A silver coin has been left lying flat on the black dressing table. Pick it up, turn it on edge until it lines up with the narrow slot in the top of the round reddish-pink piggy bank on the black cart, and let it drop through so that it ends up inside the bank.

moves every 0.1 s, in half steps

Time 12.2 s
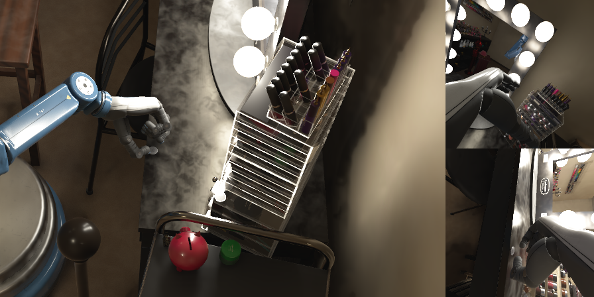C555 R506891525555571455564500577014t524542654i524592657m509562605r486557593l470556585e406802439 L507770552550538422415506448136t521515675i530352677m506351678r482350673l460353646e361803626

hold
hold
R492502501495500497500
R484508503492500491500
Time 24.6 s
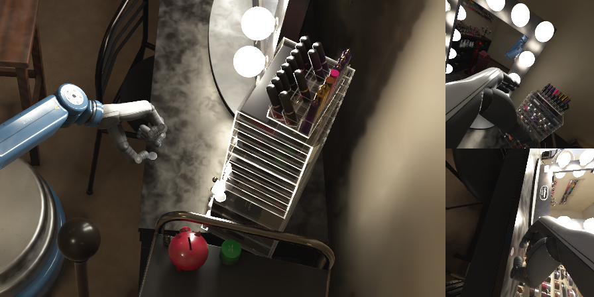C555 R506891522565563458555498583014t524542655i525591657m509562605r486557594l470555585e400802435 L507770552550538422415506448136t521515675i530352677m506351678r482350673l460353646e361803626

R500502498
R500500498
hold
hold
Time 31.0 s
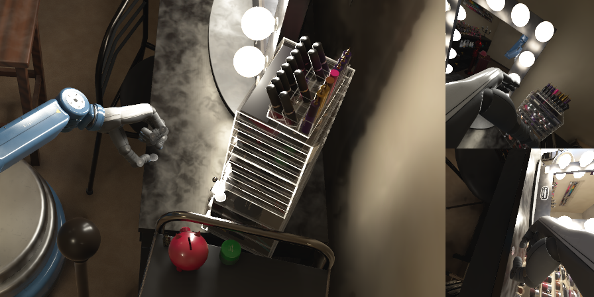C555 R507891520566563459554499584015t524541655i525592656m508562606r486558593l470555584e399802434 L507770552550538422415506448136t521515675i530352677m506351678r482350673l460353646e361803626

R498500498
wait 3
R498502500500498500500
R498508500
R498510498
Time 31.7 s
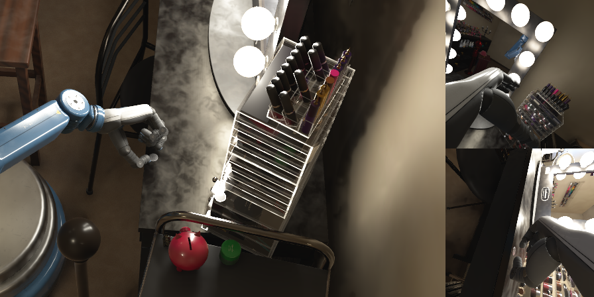C555 R507893520566563460553499585015t524541655i525592656m508562606r486558593l470555584e400802434 L507770552550538422415506448136t521515675i530352677m506351678r482350673l460353646e361803626

R498508498
R498506500
R498504500
hold
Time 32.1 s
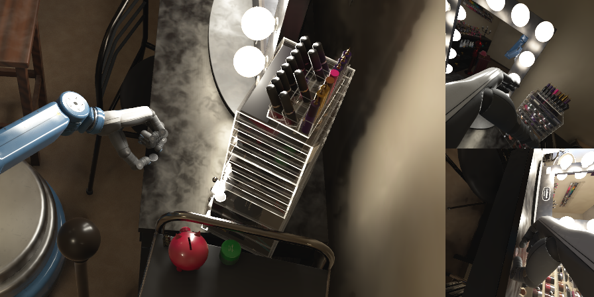C555 R507894521566563460553499585015t524541655i525592656m508562606r486558593l470555584e399802435 L507770552550538422415506448136t521515675i530352677m506351678r482350673l460353646e361803626

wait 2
R498500500
R498502500t500501499
R498504498
hold
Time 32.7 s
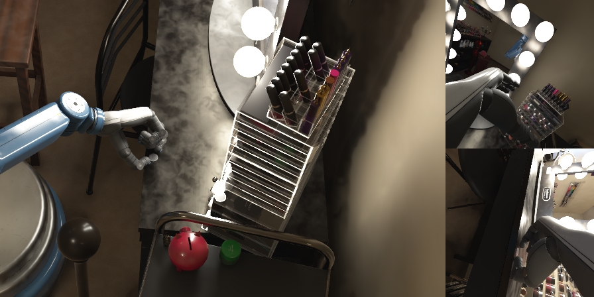C555 R507895520566563460553499585015t523541654i524592656m508562606r486558593l470555584e399802435 L507770552550538422415506448136t521515675i530352677m506351678r482350673l460353646e361803626

Rt501501500
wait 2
Rt501503500i500497500
Rt501504500i500495500
hold
Rt501503501i501495500
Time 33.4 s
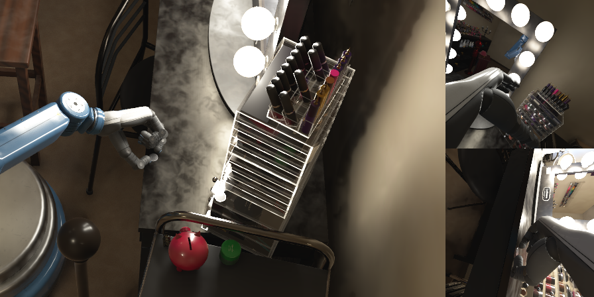C555 R507895521566563460553498585010t524545654i525590657m509561605r486558593l470555584e399802435 L507770552550538422415506448136t521515675i530352677m506351678r482350673l460353646e361803626

R498504498i501495500
Ri501495500
R497502496t501503500i501494500
hold
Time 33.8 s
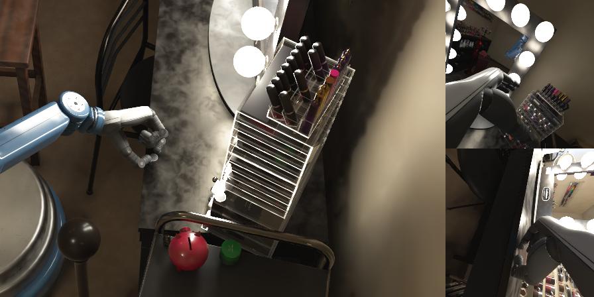C555 R507894521566563460553498585006t524547655i525586657m509561605r486558593l470555584e399802435 L507770552550538422415506448136t521515675i530352677m506351678r482350673l460353646e361803626

R497504496t500504500i500494500
Rt500503500i500494499
Rt500499500i500498499
R497502494t501501498i501497497m500500498r500500499l501501499
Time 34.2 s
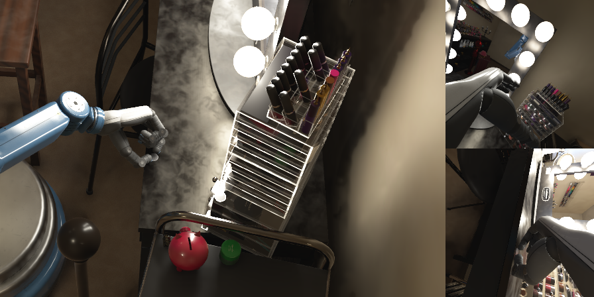C555 R507894521566563460553498585004t524548655i525584657m509561605r486558593l470555584e399802435 L507770552550538422415506448136t521515675i530352677m506351678r482350673l460353646e361803626

Rt501502498i501496497m500500495r500500496l501501496
R497502496t501504498i501495498
Rm500500495r500500496l501501496
Rt501504499m500500496r500500496l501501496
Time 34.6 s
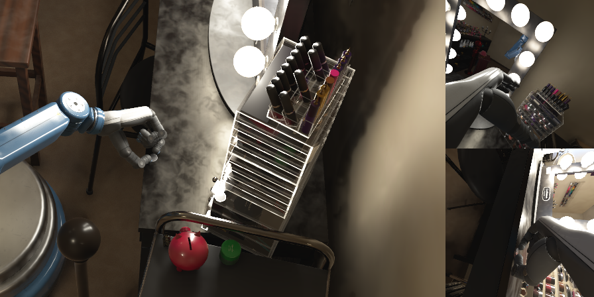C555 R507895521566563460553498585004t524547654i525584657m509562599r486558589l470556580e399802435 L507770552550538422415506448136t521515675i530352677m506351678r482350673l460353646e361803626

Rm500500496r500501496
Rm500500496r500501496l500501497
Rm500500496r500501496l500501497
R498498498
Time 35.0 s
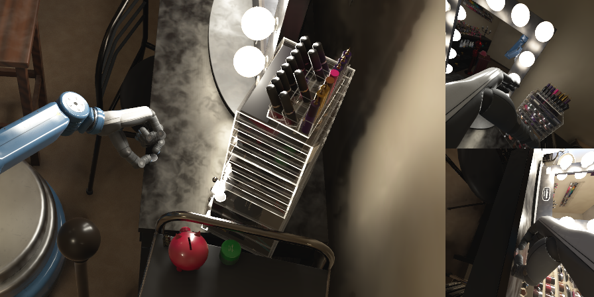C555 R507895521566563460553498585004t524547655i525584657m509562594r486558583l470558575e399802435 L507770552550538422415506448136t521515675i530352677m506351678r482350673l460353646e361803626

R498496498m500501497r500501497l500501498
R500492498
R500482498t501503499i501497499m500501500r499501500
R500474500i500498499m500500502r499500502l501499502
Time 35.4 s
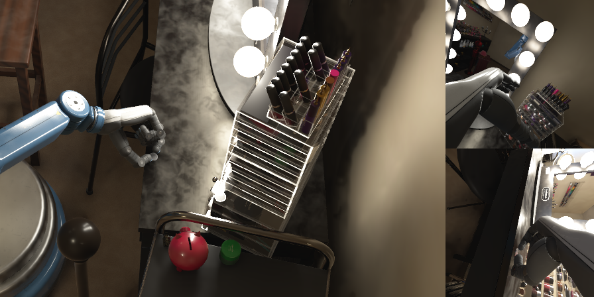C555 R507892520566563460553499585005t524547655i526584657m509563592r486559582l469559574e399802434 L507770552550538422415506448136t521515675i530352677m506351678r482350673l460353646e361803626

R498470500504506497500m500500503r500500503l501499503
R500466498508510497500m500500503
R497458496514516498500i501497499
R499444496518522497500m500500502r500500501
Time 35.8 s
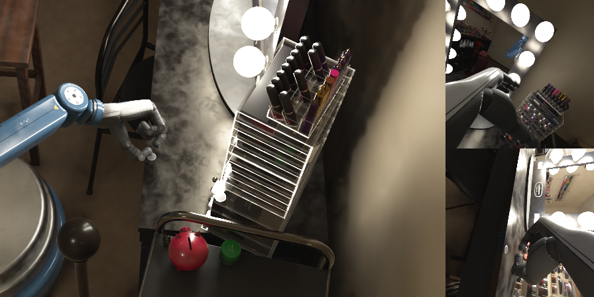C555 R507885520564566459559492580001t525550654i526581656m509562595r486559585l470558577e397802433 L507770552550538422415506448136t521515675i530352677m506351678r482350673l460353646e361803626

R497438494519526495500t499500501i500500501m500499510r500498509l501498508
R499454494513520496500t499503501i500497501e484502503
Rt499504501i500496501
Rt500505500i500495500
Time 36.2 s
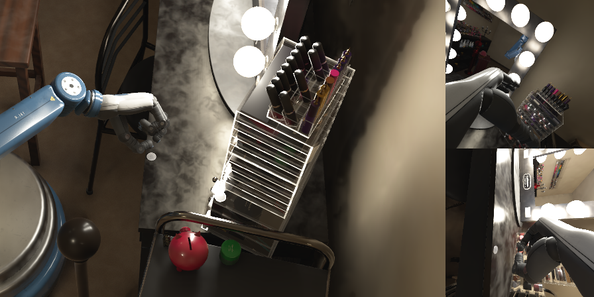C555 R506878519560568458567485572000t524553655i526578657m509561605r486557594l470555585e393803433 L507770552550538422415506448136t521515675i530352677m506351678r482350673l460353646e361803626

Rt500505500i500495500
Rt500504500
Rt500500499i500502500m500501501
R496508501498496500500t500495500i499506499
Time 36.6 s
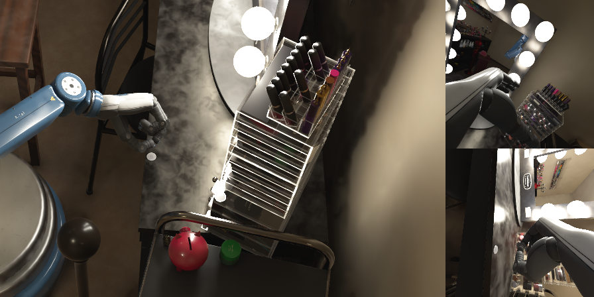C555 R506878519560568458567485572000t524556654i526577657m509562605r486557594l470556585e393803433 L507770552550538422415506448136t521515675i530352677m506351678r482350673l460353646e361803626

R496520503494490501500t500491500i499509499
R494532503490486502500t500490500i499510499
R494536503488484502500t500489501i499511500
R492536503488484502500t500493500i499507500
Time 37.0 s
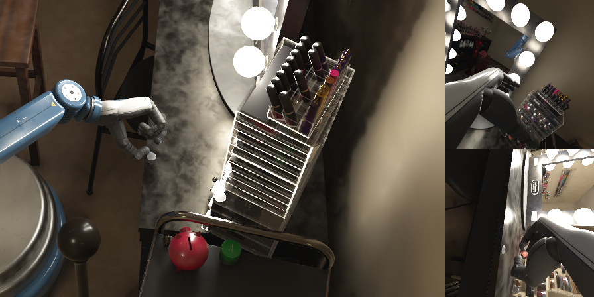C555 R506885520564565459560491579011t524543655i525590656m509562606r486557594l470556585e395802433 L507770552550538422415506448136t521515675i530352677m506351678r482350673l460353646e361803626

R496532503490486502500
R496528503492488501500
R494522503494490501500
R494516501496492501500
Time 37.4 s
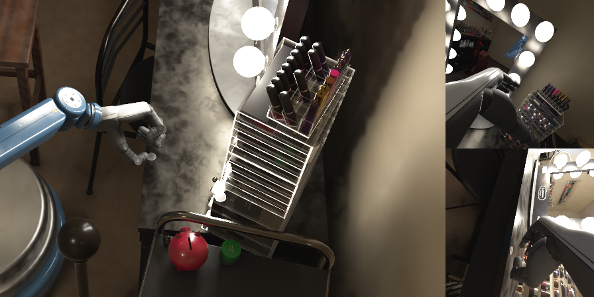C555 R505890521567563460554496584014t524541655i525592656m509562606r486557594l470556585e397802434 L507770552550538422415506448136t521515675i530352677m506351678r482350673l460353646e361803626

R496510501498494500500
hold
hold
hold
R498502500
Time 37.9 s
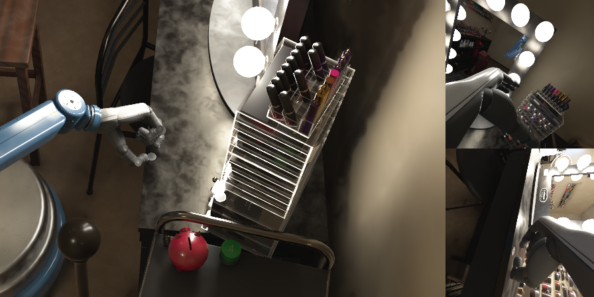C555 R505892521567563461552497585014t524541655i525592656m509562606r486557594l470556585e397802434 L507770552550538422415506448136t521515675i530352677m506351678r482350673l460353646e361803626

R498508500
R498510500
R498510500
R498506500
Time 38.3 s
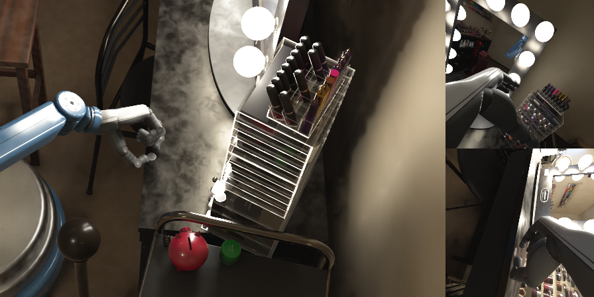C555 R505894521567563461552497585014t524541655i525592656m509562606r486557594l470556585e397803435 L507770552550538422415506448136t521515675i530352677m506351678r482350673l460353646e361803626

R498504498
hold
hold
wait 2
R500500500
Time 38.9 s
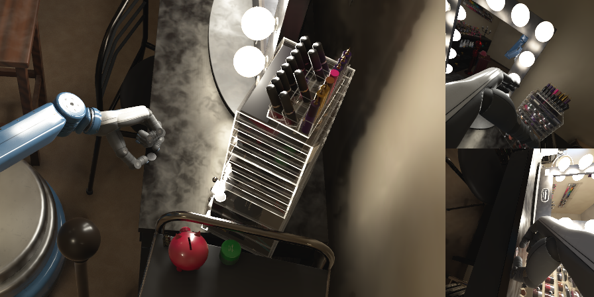C555 R505894521567563461552497585014t524541655i525592656m509562606r486557594l470556585e397803435 L507770552550538422415506448136t521515675i530352677m506351678r482350673l460353646e361803626

R500502500
R498504500
R498504498
R498504498
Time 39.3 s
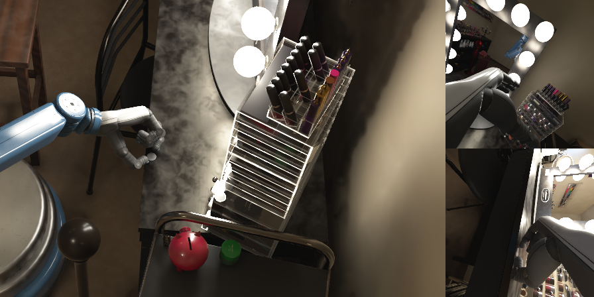C555 R505895521567563461552497585014t522541654i524592656m509562606r486557594l470556585e397803435 L507770552550538422415506448136t521515675i530352677m506351678r482350673l460353646e361803626

Rt503500500
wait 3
R498502498t503502501i500499501
Rt502505501i500496501
Ri501495500
Ri501494500
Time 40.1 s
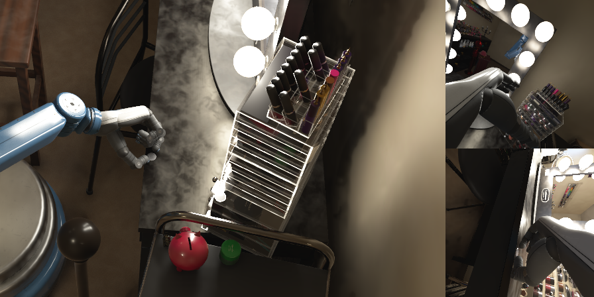C555 R505895521567563461552497585011t523544655i525589657m509562606r486557594l470556585e397803435 L507770552550538422415506448136t521515675i530352677m506351678r482350673l460353646e361803626

Ri501494500
Rt501503500i500494500
R497502496i500494500
Rt501504500i501494500
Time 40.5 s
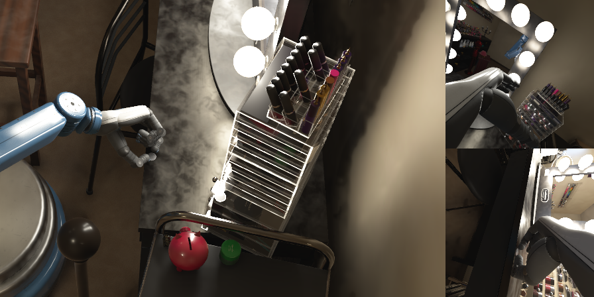C555 R506894522567563461552497585006t523546655i525585658m509562605r486557594l470556585e398803436 L507770552550538422415506448136t521515675i530352677m506351678r482350673l460353646e361803626

Rt501504500i501494499
Rt501500500i501498499
Rt501502498i501496497m500500498r500500499l500500499
Rt501503498i501495497m500499495r500500496l500500496
Rl501500496
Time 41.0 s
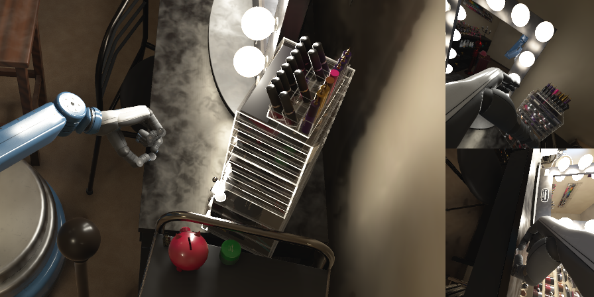C555 R506894522567563461552497585004t524547655i526583657m509562603r486557592l470556583e397803436 L507770552550538422415506448136t521515675i530352677m506351678r482350673l460353646e361803626

Ri501494498m500500495r500500496l501501496
Rm500500495r500500496l501501496
hold
Rm500500496r500501496l500501497
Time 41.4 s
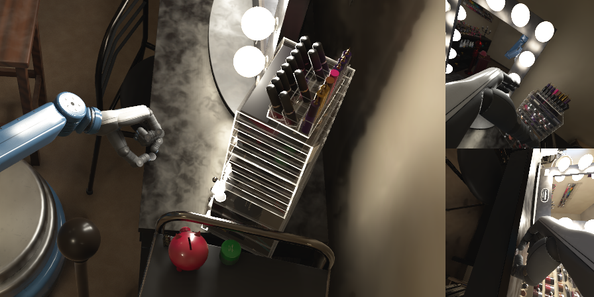C555 R506894522567563461552497585004t524547655i526583657m509561597r486557587l470557578e397803435 L507770552550538422415506448136t521515675i530352677m506351678r482350673l460353646e361803626

Rm500500496r500501496l500501497
R499504496
R503502495m500501497r499501497l500501498
R509502496
